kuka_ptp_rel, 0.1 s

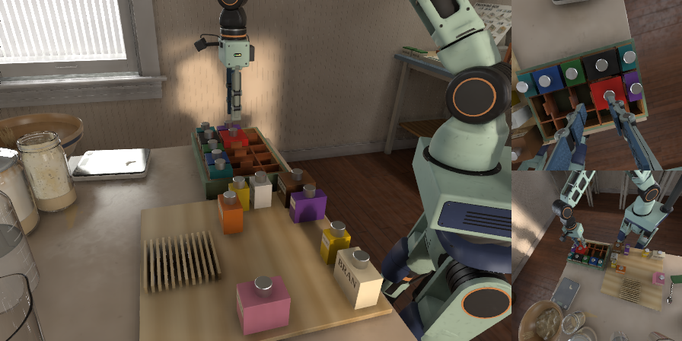R joints 33 37 33 84 -21 65 -26, 574 -106 156, 1 0 -100, 50 -87 1, 41. Torso joints 426. Base. Camera 291 762 480, 21 -85 -49, -97 -25 2

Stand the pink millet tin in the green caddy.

PTP_REL {A1 -1.26, A2 -1.80, A3 0.64, A4 2.83, A5 0.49, A6 -1.03, A7 2.50}
